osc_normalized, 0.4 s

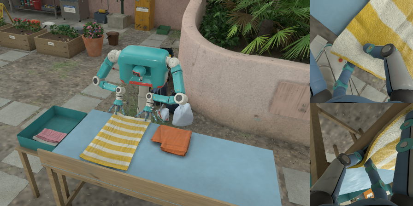R 304 -191 812, 50 -1 -86, 86 -7 50, 0, tips 0 -3 124, 81 0 120, 0 9 126, -76 0 122. L 324 96 815, 51 -4 -86, 86 -3 51, 15, tips 0 13 123, 96 0 108, 0 -16 123, -96 0 108. Base. Camera 1971 524 2095, -82 -18 -54, -24 97 5

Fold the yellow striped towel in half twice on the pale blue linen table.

[0.000, 0.000, 0.000, 0.000, 0.000, 0.000, 1.00, 0.000, 0.000, 0.000, 0.000, 0.000, 0.000, 0.000, 0.000, 0.000, 0.000, 0.000, 0.000, -0.029, -0.001, -0.020, 0.000, 0.000, 0.000, 1.00, 0.000, -0.039, 0.001, 0.000, 0.000, 0.000, 0.000, 0.041, 0.002, 0.000, 0.000, 0.000, 0.000, 0.000, 0.000]
